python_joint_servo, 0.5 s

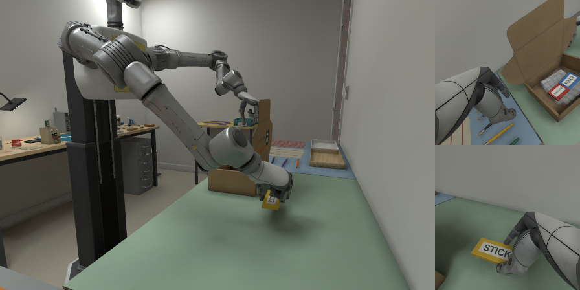R joints 68 41 -115 57 49 10 96, 806 -234 55, 0 49 -87, 100 4 2, 31, tips 12 9 134, 17 64 136, 7 48 70, -11 45 61. L joints 73 73 -98 125 33 -43 89, 604 221 222, -3 -14 -99, -98 18 0, 16, tips 15 -28 134, 16 -74 135, 7 -47 80, -11 -43 71. Torso joints 808. Base. Camera 890 -942 344, -35 92 -19, 93 36 0
right.servo_j([1.185, 0.724, -2.006, 0.998, 0.857, 0.166, 1.670])
right.gripper.move(0.031)
right.move_thumb(0.012, 0.009, 0.134)
right.move_index(0.017, 0.064, 0.136)
right.move_middle(0.007, 0.048, 0.070)
right.move_ring(-0.011, 0.045, 0.061)
left.servo_j([1.276, 1.281, -1.706, 2.184, 0.568, -0.756, 1.559])
left.gripper.move(0.016)
left.move_thumb(0.015, -0.028, 0.134)
left.move_index(0.016, -0.074, 0.135)
left.move_middle(0.007, -0.047, 0.080)
left.move_ring(-0.011, -0.043, 0.071)
torso.move(0.808)
base.move(0.000, 0.000, 0.000)

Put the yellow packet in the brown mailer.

right.servo_j([0.943, 1.102, -1.478, 1.609, 0.586, -0.216, 1.575])
right.gripper.move(0.017)
right.move_thumb(0.013, 0.022, 0.133)
right.move_index(0.018, 0.053, 0.132)
right.move_middle(0.007, 0.049, 0.068)
right.move_ring(-0.011, 0.046, 0.060)
left.servo_j([1.276, 1.280, -1.707, 2.182, 0.570, -0.756, 1.558])
left.gripper.move(0.017)
left.move_thumb(0.014, -0.028, 0.134)
left.move_ring(-0.011, -0.044, 0.071)
